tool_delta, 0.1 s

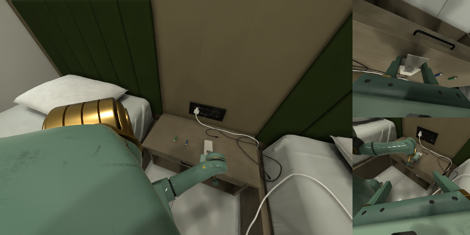R 255 392 -48, -23 52 83, 88 -26 41, 110. L 184 643 317, 11 86 50, -98 0 22, 52. Camera 680, 0 69 72, 100 0 0

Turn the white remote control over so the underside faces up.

R500500500 L511500512500516500495
